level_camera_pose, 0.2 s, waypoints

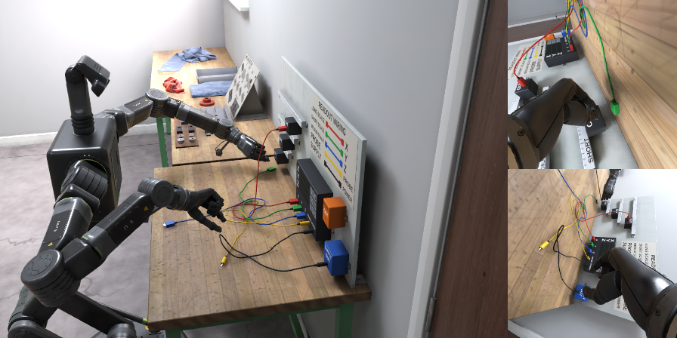R -116 716 1112, 70 71 -12, 17 0 98, 19, tips 15 23 124, 15 71 125, 7 43 74, -10 40 66, -22 39 59. L 27 849 1805, 85 50 15, -17 0 99, 0, tips 15 -40 125, 17 -53 126, 6 -44 74, -10 -41 66, -22 -39 59. Base. Camera 908, -1 44 90, 100 3 0
R471679528570571488517500598019t500500500i500500500m500500500r500500500l500500500 L507712701585550515483500599000t500500500i500500500m500500500r500500500l500500500 B500500500

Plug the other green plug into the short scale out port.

R471679528570571488517500598020l500500499 L508712702585550515483499599000t501488496i502512496m500500497r500500497l501500497
